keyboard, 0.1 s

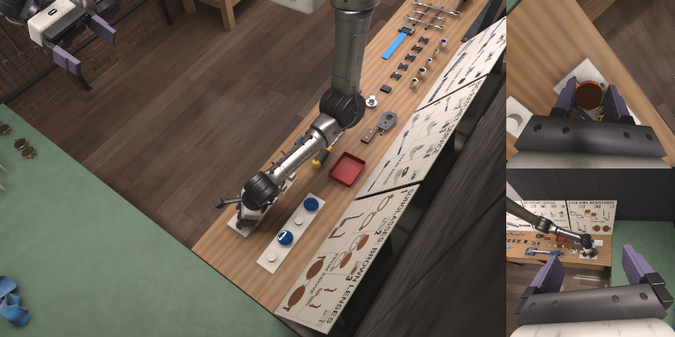R -368 440 586, 76 51 -41, -44 -7 -90, 94. L -147 1025 492, -42 91 -1, -3 0 100, 46. Camera 1070, -9 84 54, 99 11 0

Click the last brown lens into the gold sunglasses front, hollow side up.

L> z15
